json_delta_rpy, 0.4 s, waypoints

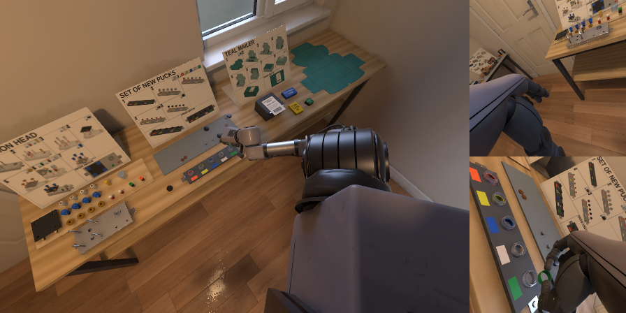R 314 -515 53, -3 -24 -97, 98 -18 1, 7, tips 15 30 108, 22 60 110, 5 44 68, -12 41 61, -27 38 55. L 320 309 187, 0 0 -100, -100 0 0, 96, tips 15 12 123, 26 -105 124, 5 -106 125, -16 -106 122, -40 -102 103. Base. Camera 176 -61 865, 11 -43 -89, -97 -25 0

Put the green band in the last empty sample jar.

{"right": {"position": {"x": 2.9, "y": 3.0, "z": -16.3}, "rotation": {"roll": -0.2, "pitch": 0.5, "yaw": -0.1}, "grip": 0.00, "thumb": {"thumb_x": 1.3, "thumb_y": 3.7, "thumb_z": -1.4}, "index": {"index_x": 0.0, "index_y": -3.3, "index_z": -1.5}, "middle": {"middle_x": 0.0, "middle_y": 0.0, "middle_z": 0.7}, "ring": {"ring_x": 0.1, "ring_y": 0.1, "ring_z": 0.0}, "little": {"little_x": 0.2, "little_y": 0.1, "little_z": -0.1}}, "left": {"position": {"x": 0.4, "y": 0.4, "z": 0.0}, "thumb": {"thumb_x": 0.0, "thumb_y": -0.1, "thumb_z": 0.0}}, "base": {"forward": 0.1, "left": 0.0, "turn_left": 0.0}}
